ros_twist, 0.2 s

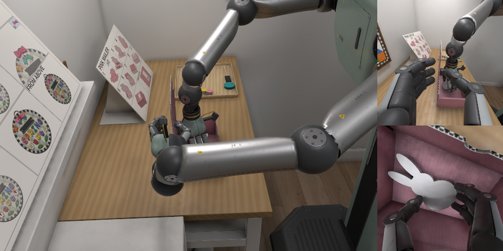R 601 -14 30, -1 -1 -100, -44 90 0, 66, tips 0 -44 145, 23 36 146, 0 40 146, -23 30 146. L 660 165 269, 3 -99 -11, -100 -3 0, 20, tips 0 20 145, 23 -18 146, 0 -18 146, -23 -17 146. Base. Camera 573 989 890, 3 -80 -60, -100 0 -6

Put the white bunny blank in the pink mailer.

right_twist: {linear: {x: 0.000, y: 0.000, z: -0.040}, angular: {x: 0.00, y: 0.00, z: 0.00}}
right_gripper: {position: 0.052}
right_thumb: {thumb_x: 0.000, thumb_y: 0.000, thumb_z: 0.000}
right_index: {index_x: 0.000, index_y: 0.000, index_z: 0.000}
right_middle: {middle_x: 0.000, middle_y: 0.000, middle_z: 0.000}
right_ring: {ring_x: 0.000, ring_y: 0.000, ring_z: 0.000}
left_twist: {linear: {x: 0.000, y: 0.000, z: 0.000}, angular: {x: 0.00, y: 0.00, z: 0.00}}
left_gripper: {position: 0.020}
left_thumb: {thumb_x: 0.000, thumb_y: 0.000, thumb_z: 0.000}
left_index: {index_x: 0.000, index_y: 0.000, index_z: 0.000}
left_middle: {middle_x: 0.000, middle_y: 0.000, middle_z: 0.000}
left_ring: {ring_x: 0.000, ring_y: 0.000, ring_z: 0.000}
cmd_vel: {linear: {x: 0.000, y: 0.000}, angular: {z: 0.00}}
